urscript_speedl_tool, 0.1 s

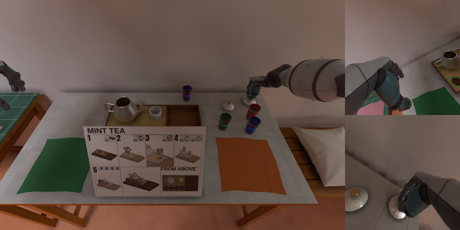R 460 672 741, 1 100 0, 1 0 100, 4, tips 21 44 152, 30 66 153, 5 72 154. L -537 381 422, 1 100 -1, 13 -1 -99, 70, tips 22 -13 154, 30 -103 154, 6 -103 154. Base. Head 0 49. Camera 724, 0 75 66, 100 0 0

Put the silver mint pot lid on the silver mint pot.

speedl(in_tool([0.004, 0.000, -0.070, 0.00, 0.00, 0.00]), a=5) # right
rq_move(255) # right
set_thumb([0.000, 0.000, 0.000]) # right
set_index([-0.003, -0.011, -0.005]) # right
set_middle([0.006, -0.013, 0.000]) # right
speedl(in_tool([0.000, 0.000, 0.000, 0.00, 0.00, 0.00]), a=5) # left
rq_move(105) # left
set_thumb([0.000, 0.000, 0.000]) # left
set_index([0.000, 0.000, 0.000]) # left
set_middle([0.000, 0.000, 0.000]) # left
set_base([0.000, 0.000, 0.00])
set_head([0.00, 0.00])
